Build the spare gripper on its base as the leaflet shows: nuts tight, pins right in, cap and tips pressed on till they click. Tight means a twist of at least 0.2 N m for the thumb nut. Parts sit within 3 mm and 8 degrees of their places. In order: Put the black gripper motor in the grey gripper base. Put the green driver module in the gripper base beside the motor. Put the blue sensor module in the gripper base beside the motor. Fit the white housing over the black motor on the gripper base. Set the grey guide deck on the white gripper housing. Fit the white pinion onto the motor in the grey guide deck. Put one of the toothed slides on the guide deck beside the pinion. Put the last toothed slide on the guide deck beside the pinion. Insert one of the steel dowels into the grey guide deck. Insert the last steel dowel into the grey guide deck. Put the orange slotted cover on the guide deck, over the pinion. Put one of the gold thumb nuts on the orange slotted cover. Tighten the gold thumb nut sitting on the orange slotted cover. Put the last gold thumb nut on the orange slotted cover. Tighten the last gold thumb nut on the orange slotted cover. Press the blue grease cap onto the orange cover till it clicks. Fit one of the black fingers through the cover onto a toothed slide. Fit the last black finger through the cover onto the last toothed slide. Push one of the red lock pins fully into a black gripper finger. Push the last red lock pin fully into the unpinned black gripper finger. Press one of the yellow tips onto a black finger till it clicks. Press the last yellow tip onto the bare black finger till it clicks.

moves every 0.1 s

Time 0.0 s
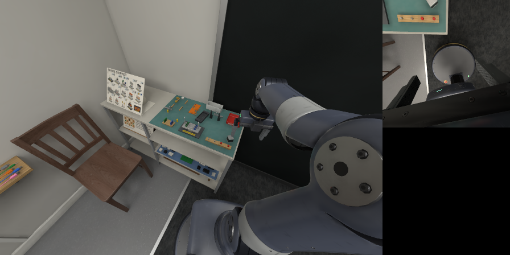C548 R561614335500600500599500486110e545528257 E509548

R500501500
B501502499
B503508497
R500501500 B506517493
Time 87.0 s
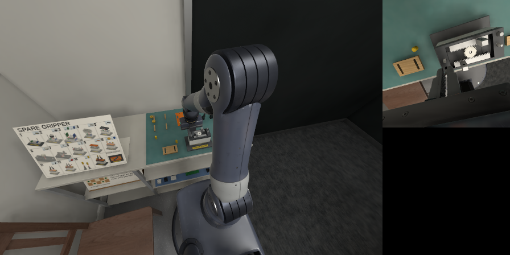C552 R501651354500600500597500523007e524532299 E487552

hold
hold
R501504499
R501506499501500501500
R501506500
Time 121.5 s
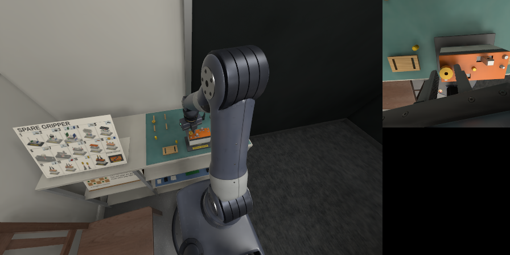C552 R501653357500600501584500554031e523534303 E487552

R501501500500441500500
R501501500500441500500
R501501500500441500500
R501501500500441500500
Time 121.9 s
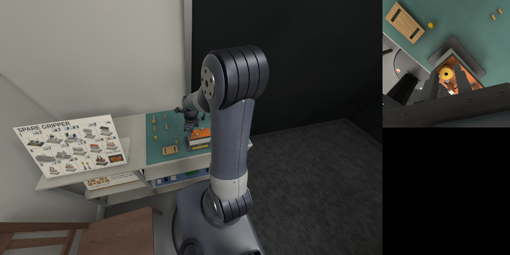C552 R501653357500600500511500599031e523534303 E487552

R502501500500441500500
R502501500500441500500
R501500500500440500500
R501500500500441500500
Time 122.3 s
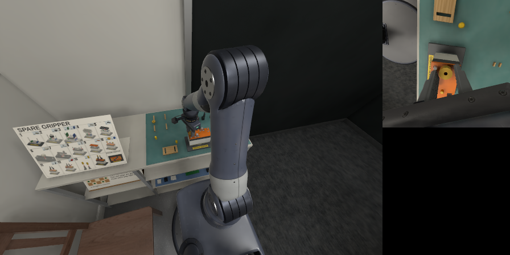C552 R501653357500600500430500571031e523534303 E487552

R501501499500442500500
R502501499500443500500
R502501500500453500500
R502501500500466501469
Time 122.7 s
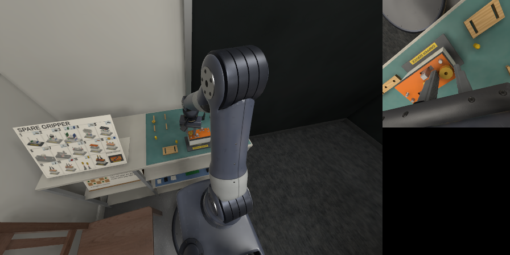C552 R501653357500600500400500503031e523534303 E487552

R501501500500482501500
hold
hold
R501500500500502500500
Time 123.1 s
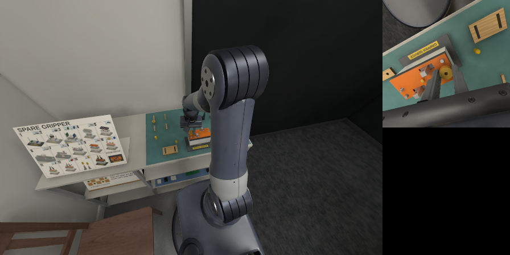C552 R501654357500600500400500494024e523534304 E487552

R501500500500512500500
R501500500500526500500
R501500500500541500500
R501500500500552500500
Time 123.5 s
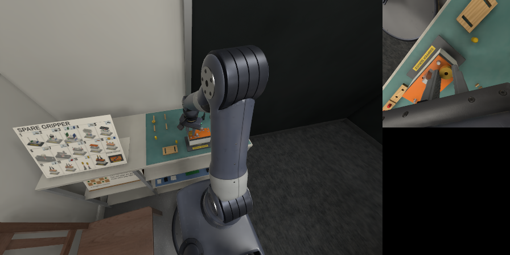C552 R501654357500600500408500539024e523534303 E487552

R501500500500557500500
R501500500500559500500
R501500500500560500500
R501500500500559500500
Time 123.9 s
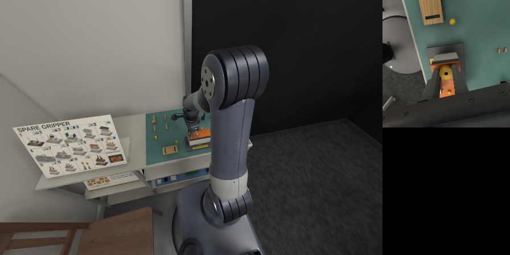C552 R501654357500600501472499596024e523534303 E487552

R501500500500559500500
R501500500500559500500
R501500500500559500500
R501500500500558501500
